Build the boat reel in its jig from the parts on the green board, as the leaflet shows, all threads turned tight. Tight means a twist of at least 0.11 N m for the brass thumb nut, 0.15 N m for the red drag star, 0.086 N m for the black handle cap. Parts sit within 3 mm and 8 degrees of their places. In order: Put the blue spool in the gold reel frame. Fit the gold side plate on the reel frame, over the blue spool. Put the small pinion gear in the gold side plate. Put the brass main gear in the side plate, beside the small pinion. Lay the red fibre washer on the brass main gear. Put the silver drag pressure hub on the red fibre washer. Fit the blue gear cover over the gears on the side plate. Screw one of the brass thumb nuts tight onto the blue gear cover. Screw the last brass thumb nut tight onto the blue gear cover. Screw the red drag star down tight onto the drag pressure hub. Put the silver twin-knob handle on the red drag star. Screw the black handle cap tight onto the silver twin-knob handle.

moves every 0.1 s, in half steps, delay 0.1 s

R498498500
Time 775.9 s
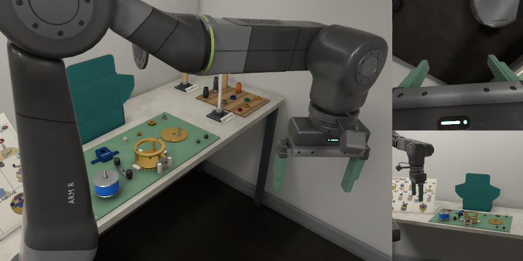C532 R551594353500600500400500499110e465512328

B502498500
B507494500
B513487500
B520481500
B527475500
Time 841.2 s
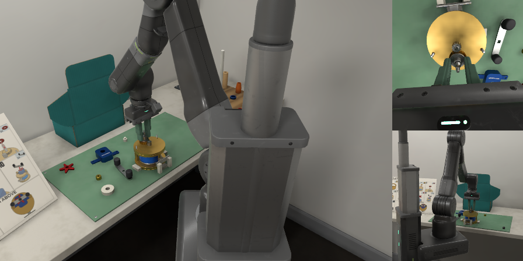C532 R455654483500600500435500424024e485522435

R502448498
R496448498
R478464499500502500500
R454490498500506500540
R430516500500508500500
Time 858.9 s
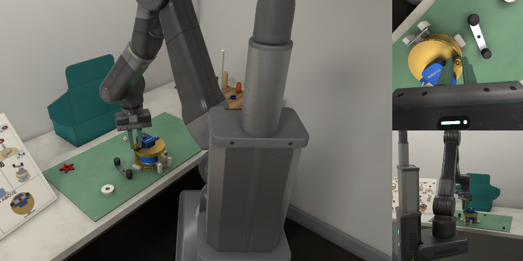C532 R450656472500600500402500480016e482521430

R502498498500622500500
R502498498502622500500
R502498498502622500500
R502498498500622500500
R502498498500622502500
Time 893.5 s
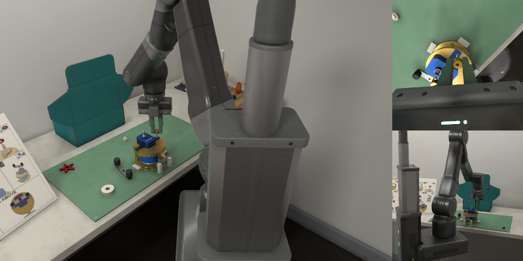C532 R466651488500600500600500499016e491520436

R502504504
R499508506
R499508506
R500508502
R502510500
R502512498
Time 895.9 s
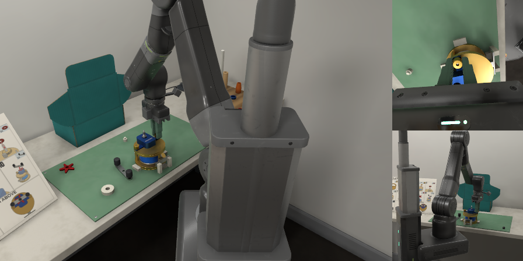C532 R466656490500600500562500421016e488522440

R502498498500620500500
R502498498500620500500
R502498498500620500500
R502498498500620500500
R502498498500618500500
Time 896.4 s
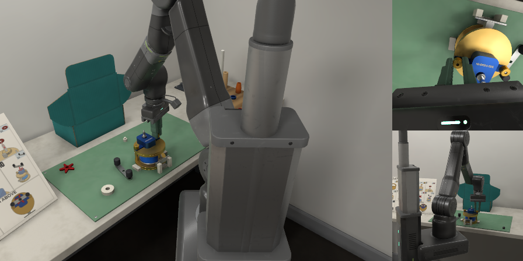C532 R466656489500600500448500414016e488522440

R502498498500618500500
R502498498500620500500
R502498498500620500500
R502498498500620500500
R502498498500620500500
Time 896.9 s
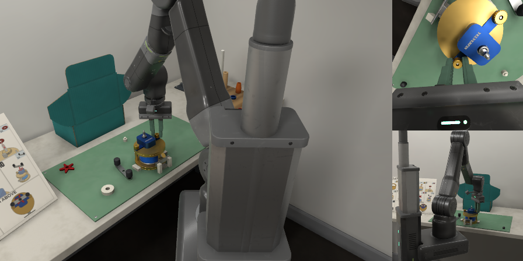C532 R466656489500600500400500506016e488522440

R502498498500620500500
R500498498500620500500
R500498498500620500500
R502498498500620500500
R502498498500620500500
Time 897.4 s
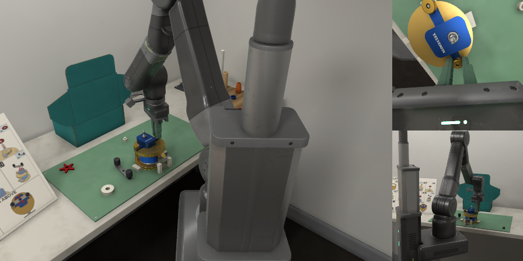C532 R466656489500600500461500592016e488522440

R502498498500620500500
R502498498500612500500
R502498498500580500500
R500498498500542500510
R500498498500516500505
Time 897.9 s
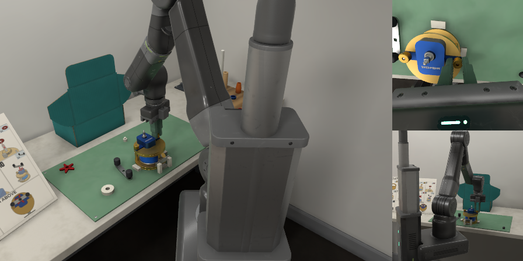C532 R466656490500600500555500584016e488522440

hold
hold
hold
hold
R502500498500492500500
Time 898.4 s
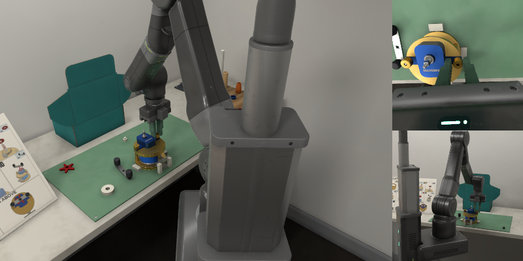C532 R466656489500600500560500580021e488522440

R502500498500454500500
R502500498500412500500
R502498500500392500500
R502498500500388500500
R502498500500386500500
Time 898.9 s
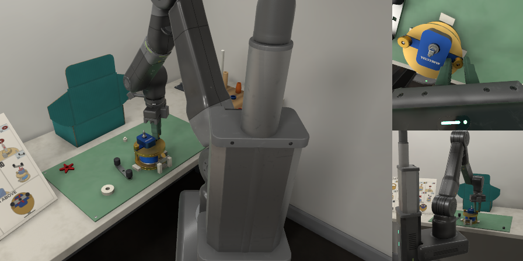C532 R466656489500600500512500599021e488523440

R502500498500386500500
R502500498500386500500
R502498498500386500500
R502498498500386500500
R502498498500388500500
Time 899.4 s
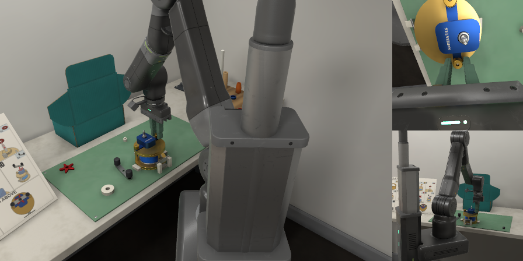C532 R466656489500600500420500560021e488522440

R500500500500388500500
R500500500500386500500
R502498498500386500500
R502498498500386500500
R502498498500386500500
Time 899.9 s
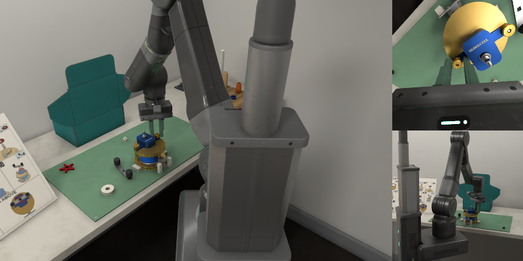C532 R466656489500600500408500461021e488522440

R500500500500386500500
R502498498500388500500
R502498498500388500500
R502498498500386500500
R500500500500386500500
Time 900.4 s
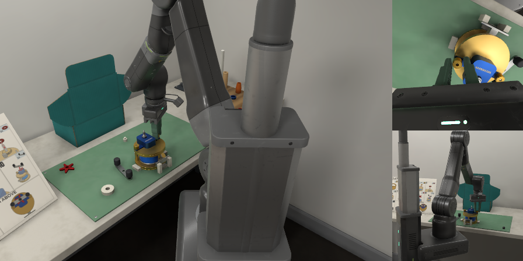C532 R466656489500600500487500401021e488522440

R502500500500386500500
R502498498500386500500
R502498498502388500500
R500498498502388500500
R500500498500386500500
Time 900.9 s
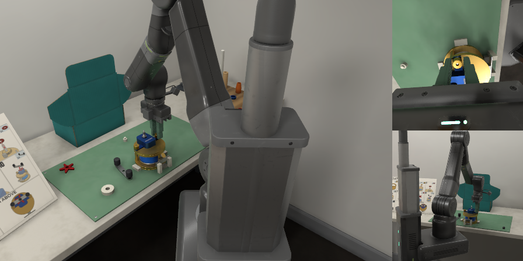C532 R466656489500600500579500439021e488522440

R502500500500392500486
R502500500500424500500
R502498498500460500500
R502498498500484500500
hold
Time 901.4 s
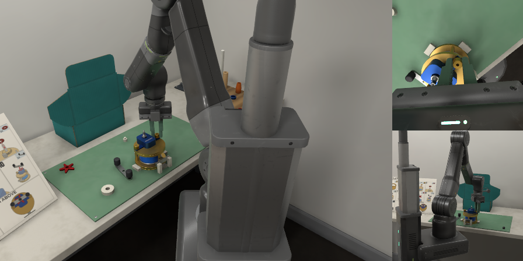C532 R466656490500600500599500512016e488523440

hold
hold
hold
R502498498500546500500
R502498498500592500500
R502498498500612500500
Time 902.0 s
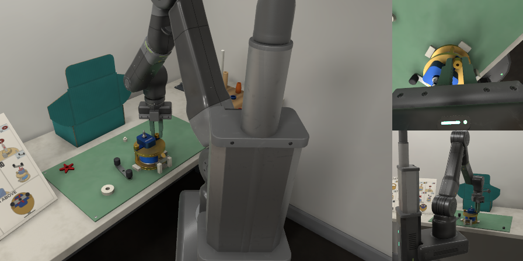C532 R466656490500600500600500491016e488523440

R502498498500614500500
R500498498500614500500
R500498498500612500500
R500498498500612500500
R502498498500614500500
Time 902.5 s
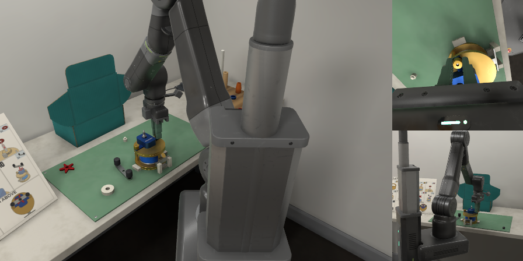C532 R466656490500600500543500410016e488523440

R502498498500614500500
R502498498500614500500
R500498498500614500500
R500498498500614500500
R502498498500614500500
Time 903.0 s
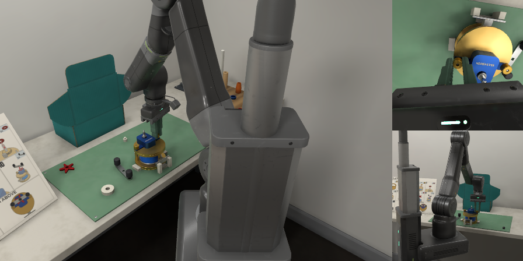C532 R466657489500600500444500417016e488523440

R502498498500614500500
R502498498500612500500
R502498498500612500500
R502498498500614500500
R502498498500614500500
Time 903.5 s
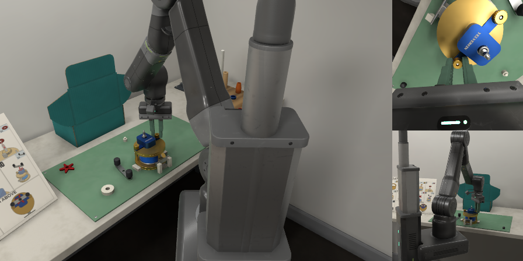C532 R466657489500600500400500507016e488523440

R502498498500614500500
R502498498500614500500
R502498498500614500500
R502498498500612500500
R502498498500612500500
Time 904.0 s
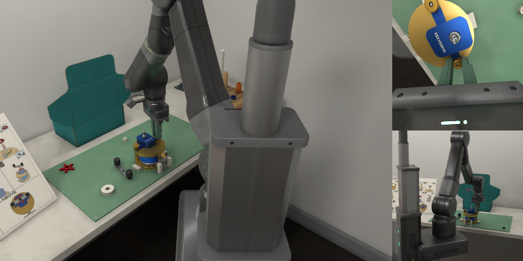C532 R466657489500600500456500590016e488523440

R502498498500614500500
R502498498500614500500
R502498498500608500500
R502498498500576500500
R502498498500540500510
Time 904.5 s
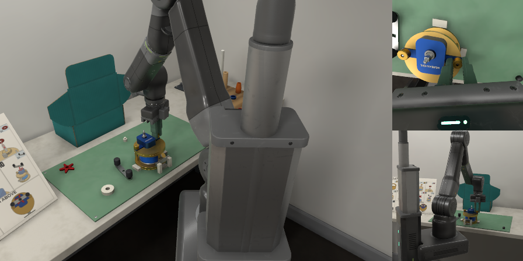C532 R466657490500600500551500586016e488523440

R502498498500516500505
hold
hold
R502498498500492500500
R500498498500454500500
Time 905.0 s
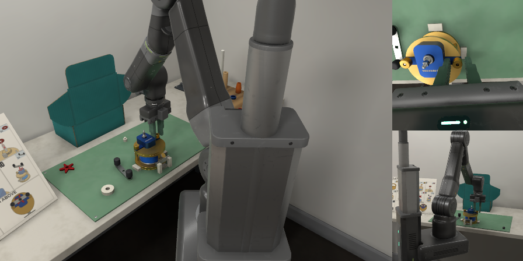C532 R466657490500600500560500580024e488523440

R500498498500412500500
R502498500500390500500
R502500500500386500500
R502500498500386500500
R500500498500386500500
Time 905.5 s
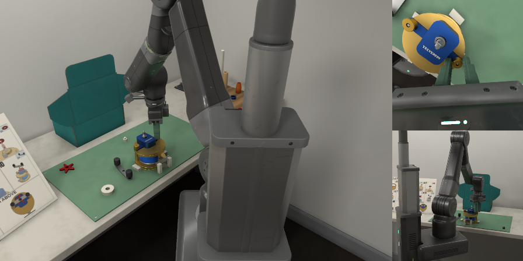C532 R466657490500600500480500598021e488523440

R500498498500386500500
R502498498500386500500
R502498498500386500500
R502498500500386500500
R502498500500386500500
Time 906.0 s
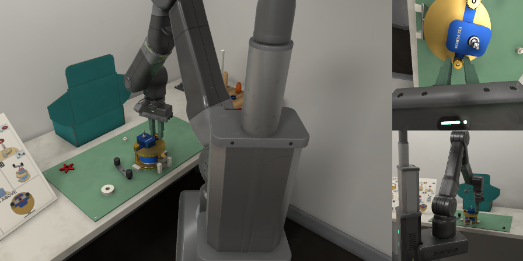C532 R466656489500600500405500532021e488522440

R502500498500386500500
R500500498500386500500
R500500498500386500500
R502498500500386500500
R502498500500386500500
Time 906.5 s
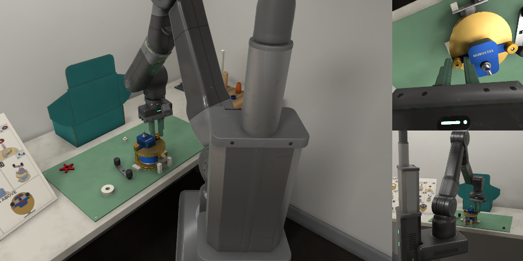C532 R466657489499600500425500434021e488523440

R502498498500386500500
R502500498500386500500
R502498498502386500500
R500498500502386500500
R500498498500386500500
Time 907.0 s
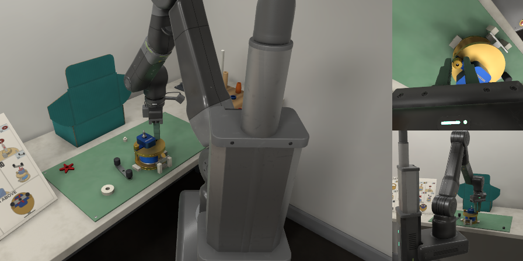C532 R466657489500600500510500400021e488523440

R502500498500386500500
R502500498500386500500
R502498500500392500486
R502498500500424500500
R502498498502460500500
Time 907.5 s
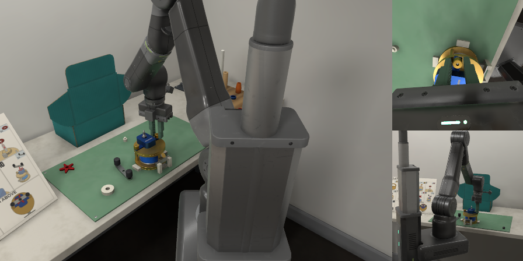C532 R466656490500600500593500464021e488523440

R502500498502484500500
hold
hold
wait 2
R502500498500546500500
R502500498500594500500
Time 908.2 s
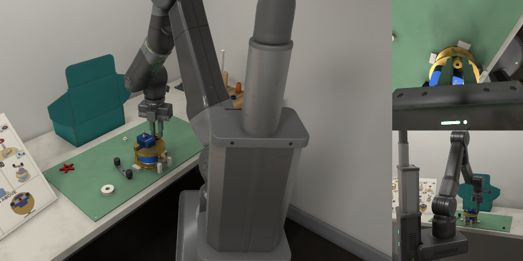C532 R466656489500600500597500475016e488522440

R502500498500612500500
R502500498500614502500
R502500498500614502500
R502500498500614500500
R502500498500614500500
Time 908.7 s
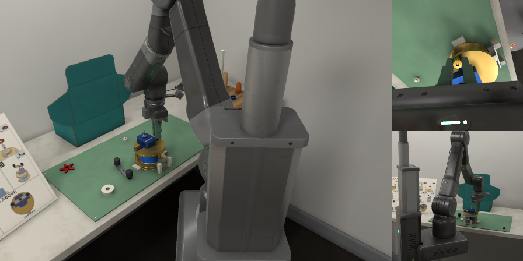C532 R466657490500600500535500406016e488522440

R502500498500614500500
R502500498500614500500
R502500498500614500500
R502500498500614500500
R502500498500614500500
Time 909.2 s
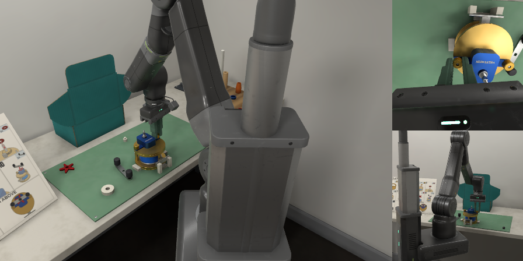C532 R466657490500600500437500423016e488523440

R502500498500614500500
R502500498500614500500
R502500498500614500500
R500500498500614500500
R500500498500614500500
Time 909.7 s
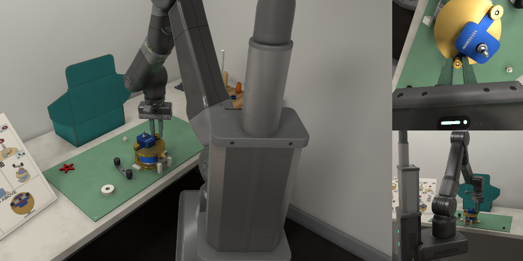C532 R466657490500600500401500516016e488523440

R500500498500614500500
R502500498500614500500
R502500498500614500500
R500500498500614500500
R500500498500614500500
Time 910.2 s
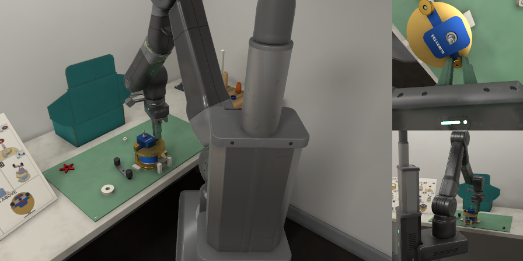C532 R466657490500600500465500593016e488523440

R500500498500614500500
R500500498500608500500
R500500498502576500500
R500500498502542500510
R500500498500516500505
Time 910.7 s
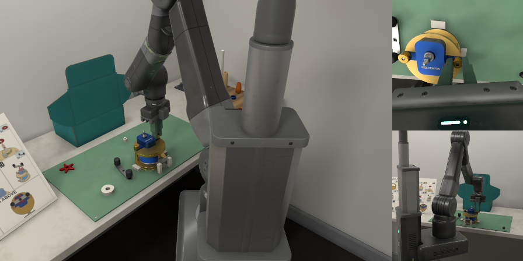C532 R466657489500600500554500584016e488523440

R500500498500504500500
hold
hold
hold
R502498500500492500500
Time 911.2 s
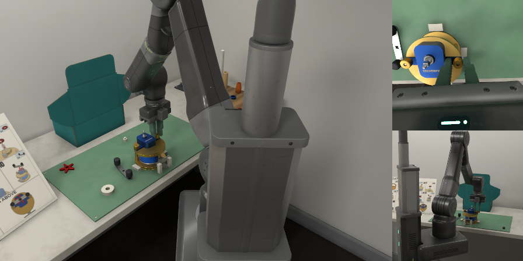C532 R466657489500600500561500580021e488523440

R502498500500454500500
R502498498500412500500
R502498498500390500500
R502498498500386500500
R502500500500386500500
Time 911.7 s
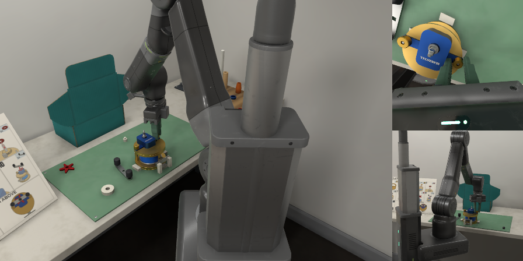C532 R466657489500600500511500599021e488523440

R502500500500386500500
R502498498500386500500
R500498498500386500500
R500498498500386500500
R502500500500386500500
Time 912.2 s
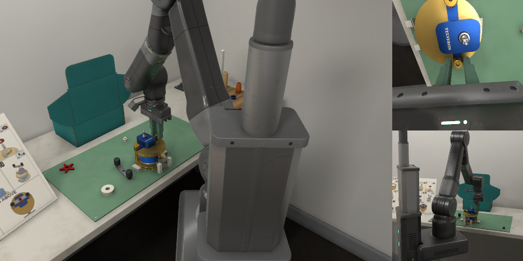C532 R466657489500600500420500560021e488523440

R502500498498386500500
R502500498498386500500
R500498500500386500500
R502498500500386500500
R502498498500386500500
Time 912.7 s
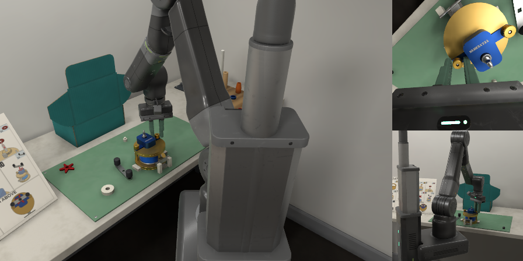C532 R466657489500600500408500460021e488523440

R502500498500386500500
R500498498500386500500
R500498498500386500500
R502498498500386502500
R502500500500386500500
